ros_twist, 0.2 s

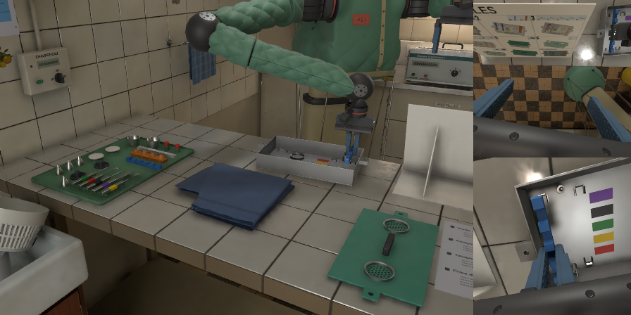R 574 -244 77, 0 0 -100, -59 -81 0, 11. L 656 4 397, 0 0 -100, -81 -59 0, 110. Base. Camera 1707 -849 589, -90 18 -40, 20 98 0

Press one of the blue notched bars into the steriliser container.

right_twist: {linear: {x: 0.000, y: 0.000, z: 0.000}, angular: {x: 0.00, y: 0.00, z: 0.00}}
right_gripper: {position: 0.000}
left_twist: {linear: {x: 0.000, y: 0.000, z: 0.000}, angular: {x: 0.00, y: 0.00, z: 0.00}}
left_gripper: {position: 0.110}
cmd_vel: {linear: {x: 0.000, y: 0.000}, angular: {z: 0.00}}
